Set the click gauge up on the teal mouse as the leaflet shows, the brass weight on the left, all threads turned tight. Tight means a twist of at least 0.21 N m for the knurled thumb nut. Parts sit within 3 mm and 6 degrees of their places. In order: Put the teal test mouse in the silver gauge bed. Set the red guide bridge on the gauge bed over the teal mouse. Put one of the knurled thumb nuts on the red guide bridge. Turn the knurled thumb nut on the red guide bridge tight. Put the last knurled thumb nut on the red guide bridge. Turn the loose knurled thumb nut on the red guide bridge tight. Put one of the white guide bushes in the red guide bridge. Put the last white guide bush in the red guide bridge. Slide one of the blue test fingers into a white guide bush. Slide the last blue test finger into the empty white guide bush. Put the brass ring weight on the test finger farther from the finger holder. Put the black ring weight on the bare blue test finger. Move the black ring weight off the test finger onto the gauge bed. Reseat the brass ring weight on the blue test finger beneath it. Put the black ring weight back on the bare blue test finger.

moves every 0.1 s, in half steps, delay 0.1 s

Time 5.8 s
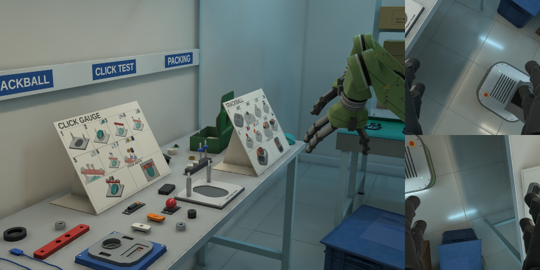C515 R611577606470595496425479562126t518426647i518574647m482574647r482426647e671555556 L587577525498584554600503500126t518574647i518426647m482426647r482574647e646561456

hold
R495490506503500503500
R485476519508500506500e490494512
R476460529511500509500e486482517 Le500500500
R470450537512500510500e482480522 Le500502500
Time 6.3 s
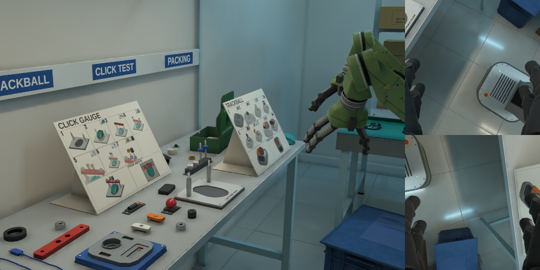C515 R609574609467595499425475561126t518426647i518574647m482574647r482426647e670555557 L587577525498584554600503500126t518574647i518426647m482426647r482574647e646561456

R467442540515500513500e477488528
R469436541517500514500e475494531
R471434538517500514500e475494531
R474436535517500514500e476492529
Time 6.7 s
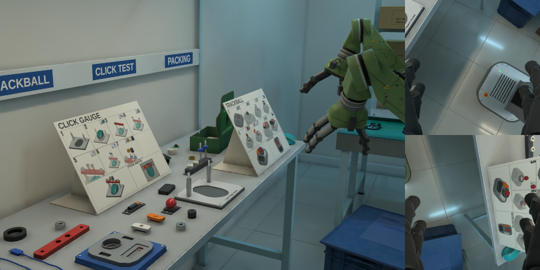C515 R601561618459591510428461557126t518426647i518574647m482574647r482426647e665552563 L587577525498584554600503500126t518574647i518426647m482426647r482574647e646561456

R476440529515500513500e478492526
R481448523512500510500e482492522
R489464514508500506500e489494514
R496484505e496498505
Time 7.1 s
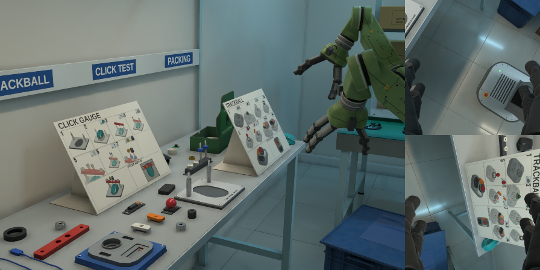C515 R596549624452586518431450553126t518426647i518574647m482574647r482426647e661550569 L587577525498584554600503500126t518574647i518426647m482426647r482574647e646561456

R500496500502500501500e500502500
Re501502498
R501500498
hold
hold
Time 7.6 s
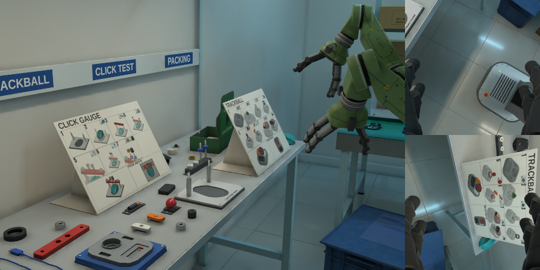C515 R596548625451585519432449552126t518426647i518574647m482574647r482426647e660549570 L587577525498584554600503500126t518574647i518426647m482426647r482574647e646561456

B501499499
B507496496
B517489489
B529481481
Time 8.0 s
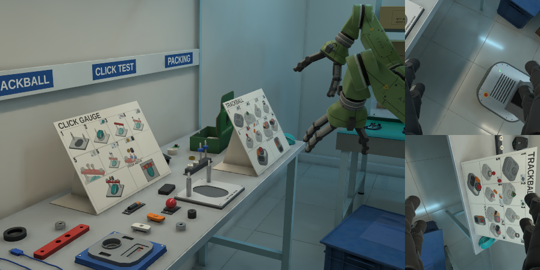C515 R597547627451585521433448553126t518426647i518574647m482574647r482426647e659549573 L587577528499584554600503498126t518574647i518426647m482426647r482574647e644561460

B539474475
L494502516 B546470471
B550466468
B551465467
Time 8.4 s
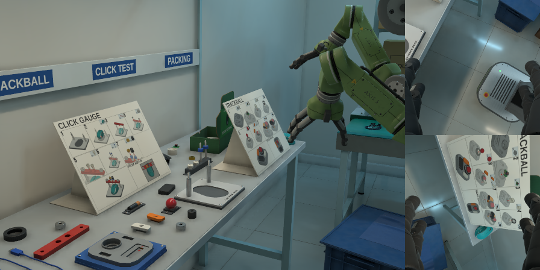C515 R597548651453585523437449558126t518426647i518574647m482574647r482426647e656549588 L579577552503584554600503491126t518574647i518426647m482426647r482574647e634561476

B549466467
B545470470
B538474475
B529481481
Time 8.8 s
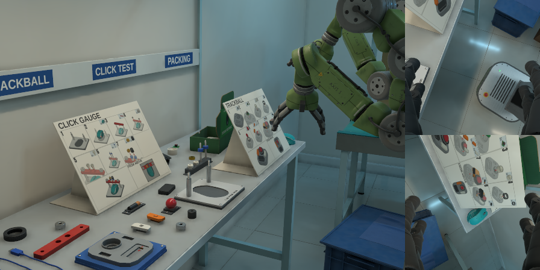C515 R601549680455585527442449564126t518426647i518574647m482574647r482426647e654549611 L574577583508585553598503482126t518574647i518426647m482426647r482574647e621561502

B519488487
B508495494
hold
hold
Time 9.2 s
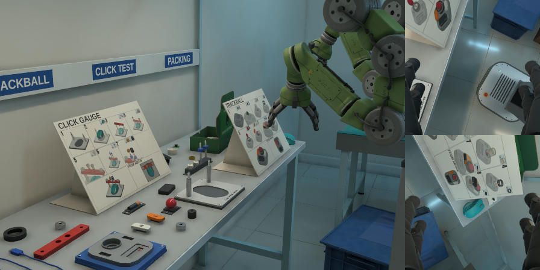C515 R602548689456585529444449566126t518426647i518574647m482574647r482426647e654549621 L573577593510585553598502478126t518574647i518426647m482426647r482574647e617561513

hold
hold
hold
hold
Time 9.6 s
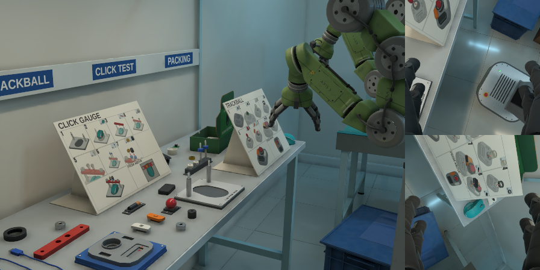C515 R603548687456585529444449566126t518426647i518574647m482574647r482426647e654549621 L573577592509584553598503478126t518574647i518426647m482426647r482574647e616561513

hold
hold
hold
R501498496 L501500496
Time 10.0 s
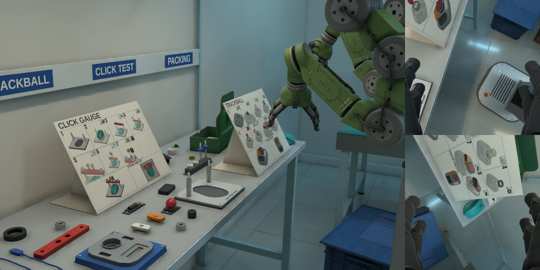C515 R603548689456585529444449566126t518426647i518574647m482574647r482426647e654549621 L573577593509584553598503478126t518574647i518426647m482426647r482574647e616561513

R501508498e500510500 L501508498e500510500
R500524500e500524500 L500524500e500524500
R500540500e500538500 L500538500e500538500
R500550500e501548498 L500550500e501544498
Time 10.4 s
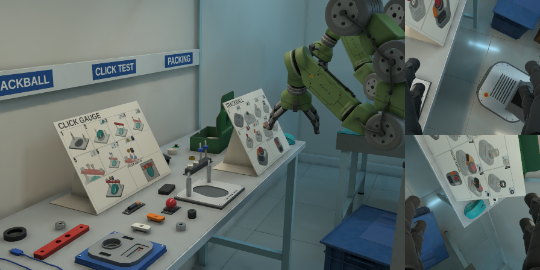C515 R603552688456585529444449566126t518426647i518574647m482574647r482426647e654552621 L573581592509584553598503478126t518574647i518426647m482426647r482574647e616563513

R501552498e501552498 L500554500e503546497
R501548498e501550498 L501550498e501546498
R501544498e500546500 L501544498e500546500
R501544498e500544500 L501542498e500546500
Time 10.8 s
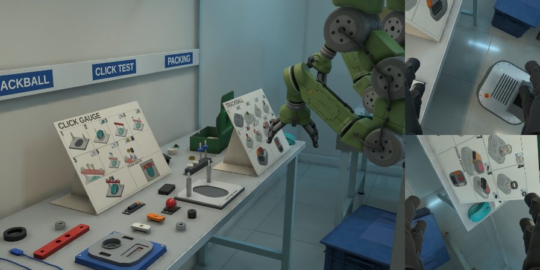C515 R603563688456585529445449566126t518426647i518574647m482574647r482426647e654562621 L573592593509584553598503478126t518574647i518426647m482426647r482574647e617573512

R500538497e499540502 L501538498e499544502
R498524499e497530503 L500526500e496536505
R500508500 Le496520505
hold
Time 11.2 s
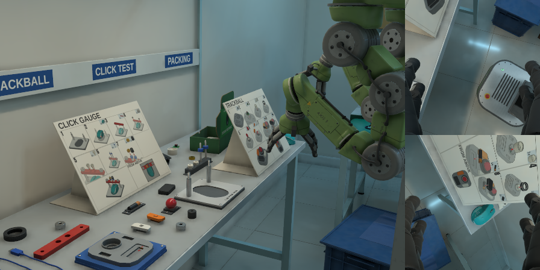C515 R602570688456585529444449566126t518426647i518574647m482574647r482426647e654571621 L573599593509584553598503479126t518574647i518426647m482426647r482574647e616582513

hold
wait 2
L500500497
R502500504503500497500
R504502511507500495500 L501500498
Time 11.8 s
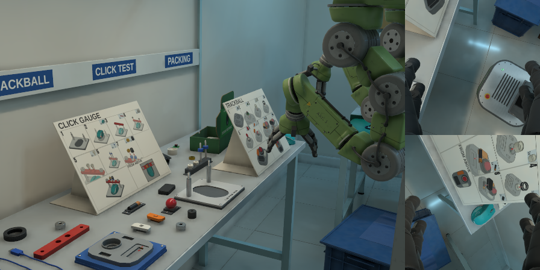C515 R603570688457585529444449566126t518426647i518574647m482574647r482426647e654571621 L573599592509584553598503478126t518574647i518426647m482426647r482574647e616583513

R506502518511500493500
R508502525513500490500
R512502533517500486500
R514500540522500482500e496498502
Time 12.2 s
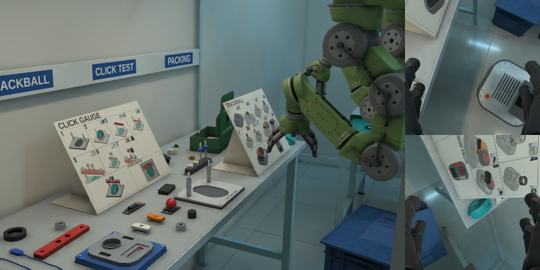C515 R604570692461585535442448562126t518426647i518574647m482574647r482426647e653571622 L573599592509584553598503478126t518574647i518426647m482426647r482574647e616583513

R516498544525498479500e494496501
R516494550527498476500e493498502
R517488555532498474500e493498502
R517478558537496471500e490496502 Le501500498
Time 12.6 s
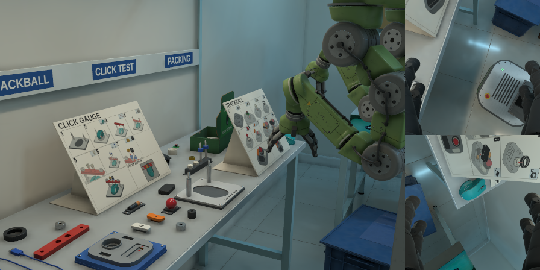C515 R607570703474583549433448552126t518426647i518574647m482574647r482426647e652571623 L573599592509584553598503479126t518574647i518426647m482426647r482574647e616583513

R517470561539496465500e489498504 Le500502500
R513462563542494462500e488498505 Le499504502
R508450563546494460500e485500506
R502438561548492457500e487498503 Le499504502
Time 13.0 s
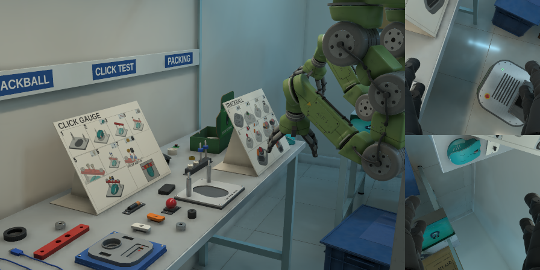C515 R611563719493568573417456533126t518426647i518574647m482574647r482426647e648570625 L573599592509584553598503478126t518574647i518426647m482426647r482574647e616583513

R496426556552490452500e485500503
R486414548553488451500e485500503
R475406539556486448500e487498500
R466400529557486446500e490496497 Le501500498
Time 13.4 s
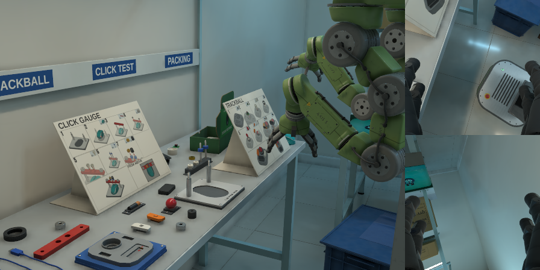C515 R611548730504542591404476516126t518426647i518574647m482574647r482426647e646569626 L573599593509584553598503478126t518574647i518426647m482426647r482574647e616583513

R456400518557484446500e493498496 Le500504500
R450402508556482445500e495500496 Le499506502
R446408500556482445500
R445418491554480446500
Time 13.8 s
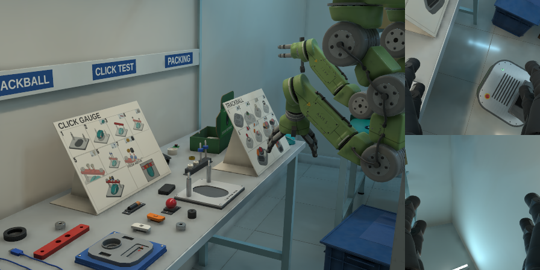C515 R602526736502501600401513502126t518426647i518574647m482574647r482426647e644568625 L573599592509584553598503479126t518574647i518426647m482426647r482574647e616584513

R446432484553480448500
R451446478550480448500
R453460475548478451500
R456472472545476454500
